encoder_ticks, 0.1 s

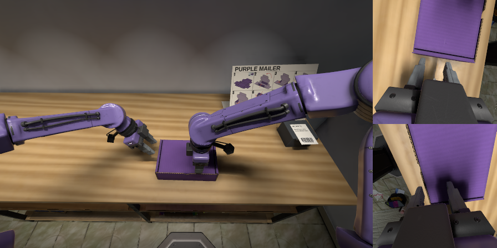R joints 127 15 48 115 -47 -60 4, 398 -45 114, 0 0 -100, 100 -3 0, 51. L joints 109 53 54 108 -45 -56 -40, 477 144 101, -2 -47 -88, -100 3 0, 41. Torso joints 751. Base. Head 0 50. Camera 129 0 662, 64 0 -77, 0 -100 0
3496,2218,2589,3358,1511,1370,2097,51,3293,2646,2659,3277,1534,1412,1593,41,751,0,0,2048,2049,2616

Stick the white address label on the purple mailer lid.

3515,2239,2613,3344,1559,1317,2082,40,3333,2674,2658,3286,1564,1364,1602,41,752,0,0,2048,2049,2616
